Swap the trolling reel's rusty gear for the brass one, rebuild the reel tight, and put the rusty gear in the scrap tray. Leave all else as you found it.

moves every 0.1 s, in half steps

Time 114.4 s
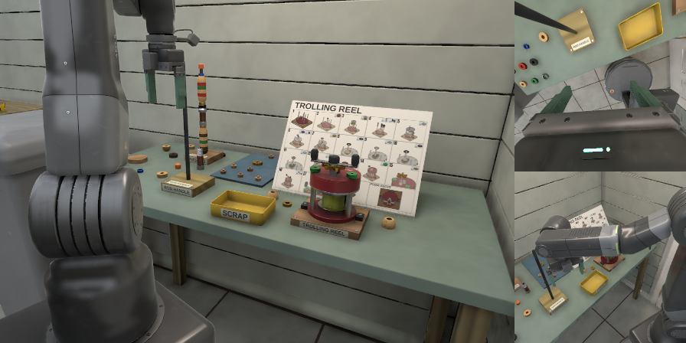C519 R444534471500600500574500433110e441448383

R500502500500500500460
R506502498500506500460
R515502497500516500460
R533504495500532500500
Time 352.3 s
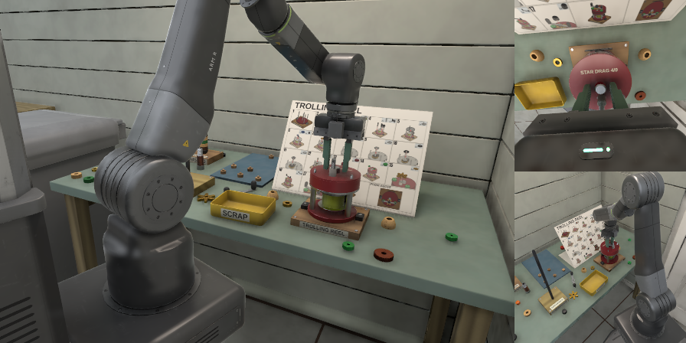C519 R549568456500600500591500458035e487455415

R500444500500500500497
R500450500500502500500
R503464498500504500500
R519480492500514500500
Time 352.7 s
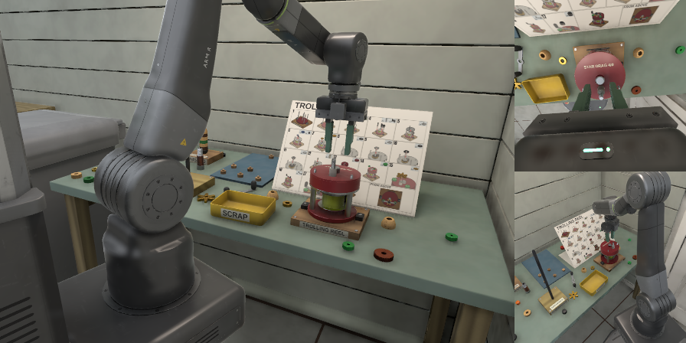C519 R549559456500600500590500457035e484453411

R540492485500526500500
R565508478500536500500
R582520471500542500500
R590530466500542500500
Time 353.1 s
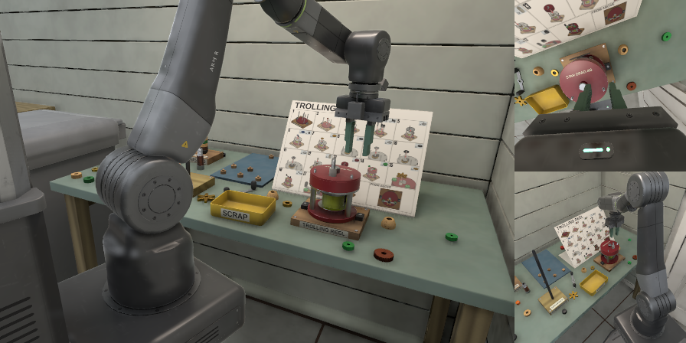C519 R563558452500600500576500435032e492456412

R593536466500542500500
R591540467500542500500
R591540467501540497500
R591540467501538497500
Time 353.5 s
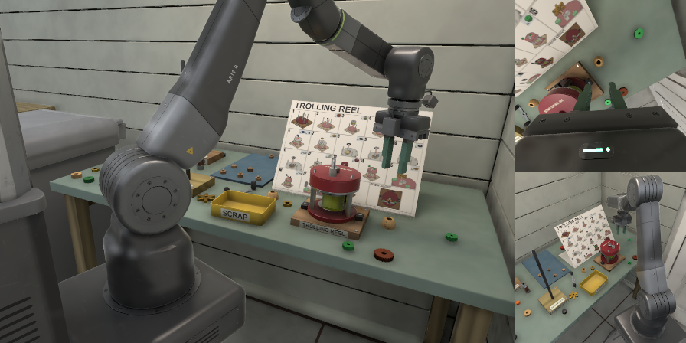C519 R583566445500600500553500415032e507464415

R590542468500538500500
R589542467500540500500
R589540467499538498500
R581536470499534498500
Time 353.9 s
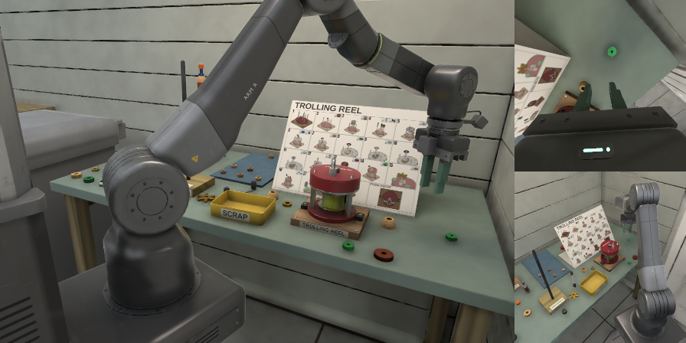C519 R603575437499600500526500403032e523476415

R570532475501530497500
R548522482501522497500
R528514488500512500500
R512506497500506500500
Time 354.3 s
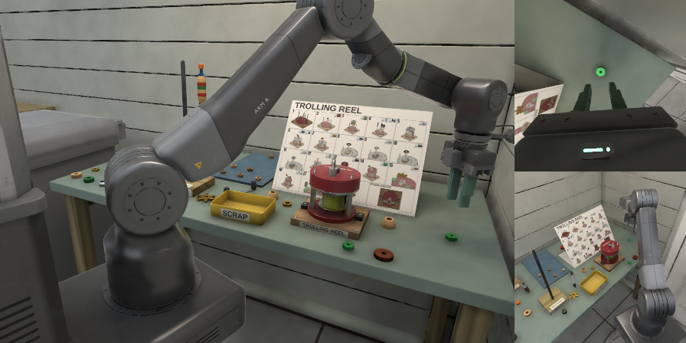C519 R614580433500600500509500400032e532484415

hold
R497500499
hold
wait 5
R497498499
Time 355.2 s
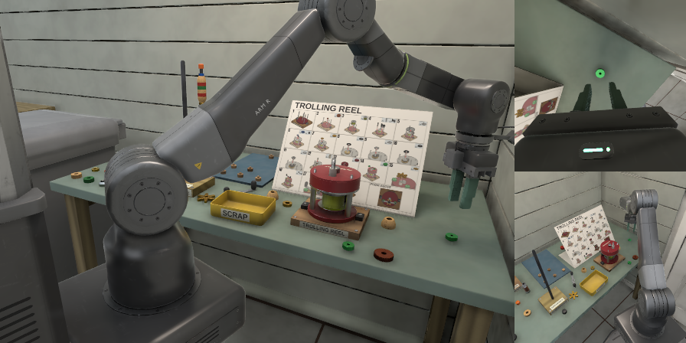C519 R615580433500600500508500400032e532484415

hold
hold
hold
R498510501
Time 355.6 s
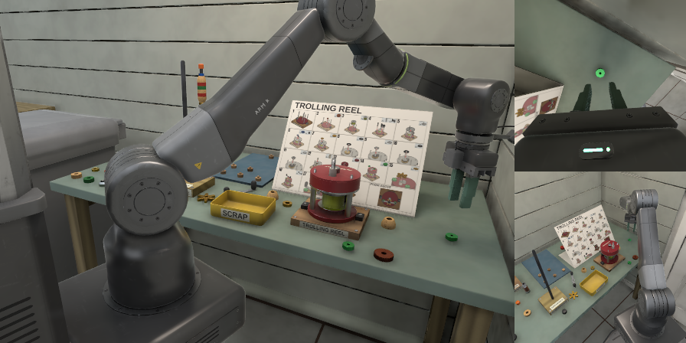C519 R615580433500600500508500400032e532484415

R498520501
R500538500
R500552500
R499564498
